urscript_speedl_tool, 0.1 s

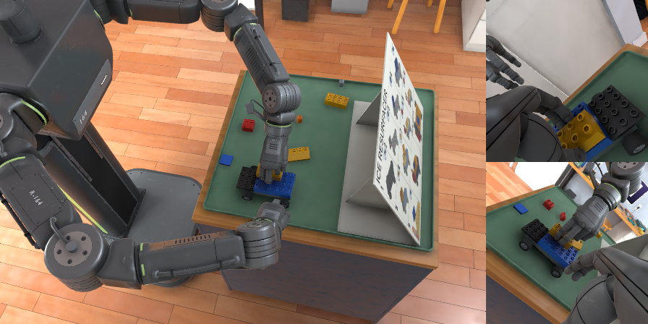R -25 836 334, 1 100 0, 27 -1 96, 76, tips 12 -5 104, 20 84 105, 5 83 105, -9 34 55, -18 32 50. L -18 884 507, 0 100 -1, 25 1 97, 25, tips 13 -19 104, 21 -57 105, 6 -57 104, -9 -37 47, -18 -35 43. Base. Camera 958, -8 85 52, 100 10 0

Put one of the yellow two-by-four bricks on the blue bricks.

speedl(in_tool([0.000, 0.000, 0.000, 0.00, 0.00, 0.00]), a=5) # right
rq_move(16) # right
set_thumb([0.000, 0.000, 0.000]) # right
set_index([0.000, 0.000, 0.000]) # right
set_middle([0.000, 0.000, 0.000]) # right
set_ring([0.000, 0.000, 0.000]) # right
set_little([0.000, 0.000, 0.000]) # right
speedl(in_tool([-0.005, 0.004, 0.015, 0.00, 0.00, 0.00]), a=5) # left
rq_move(222) # left
set_thumb([0.000, 0.000, 0.000]) # left
set_index([0.000, 0.000, 0.000]) # left
set_middle([0.000, 0.000, 0.000]) # left
set_ring([0.000, 0.000, 0.000]) # left
set_little([0.000, 0.000, 0.000]) # left
set_base([0.000, 0.000, 0.00])
